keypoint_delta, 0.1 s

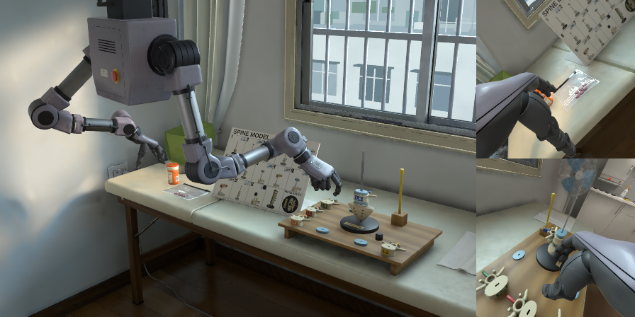R 291 694 1828, 18 95 26, 85 -2 -53, 56, tips 15 13 124, 24 84 126, 5 85 125, -11 40 66, -27 38 59. L -369 721 2219, 0 100 0, -79 0 -61, 96, tips 15 12 123, 26 -105 124, 5 -106 125, -16 -106 122, -40 -102 103. Base. Camera 866, 0 30 95, 100 1 0

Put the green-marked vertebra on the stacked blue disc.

R496521553505500505503501484t500496500i500501500m500501500r500500500l500500500 L500500501500500499501500499m500500500
